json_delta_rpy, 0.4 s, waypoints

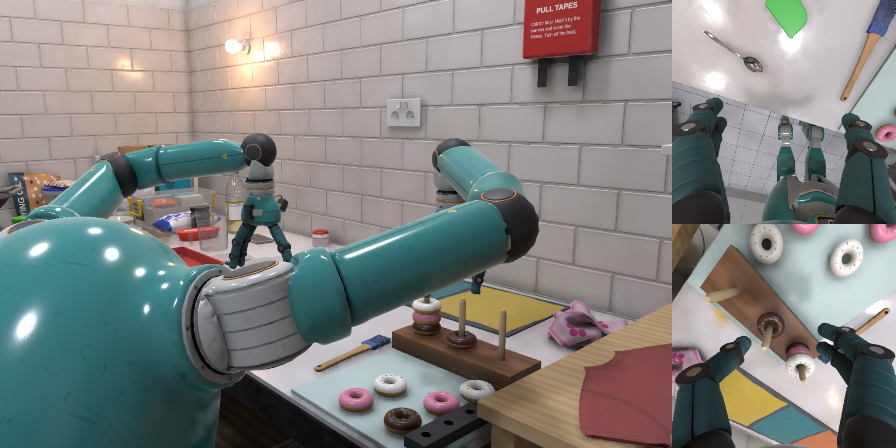R 603 -238 930, 1 1 -100, -58 82 0, 74, tips 0 -46 146, 12 45 147, -12 45 147. L 509 133 940, 0 0 -100, 0 -100 0, 126, tips 0 75 145, 12 -74 147, -12 -74 147. Base. Camera -360 -654 1246, 81 56 -19, 57 -82 -2

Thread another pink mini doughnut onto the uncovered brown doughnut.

{"right": {"position": {"x": -137.9, "y": 43.5, "z": -47.2}, "rotation": {"roll": 0.0, "pitch": 0.7, "yaw": -8.0}, "thumb": {"thumb_x": 0.0, "thumb_y": -0.5, "thumb_z": 0.7}, "index": {"index_x": 0.0, "index_y": 0.4, "index_z": 0.0}, "middle": {"middle_x": 0.0, "middle_y": 0.4, "middle_z": 0.0}}, "left": {"position": {"x": 0.0, "y": 0.1, "z": 0.0}}}
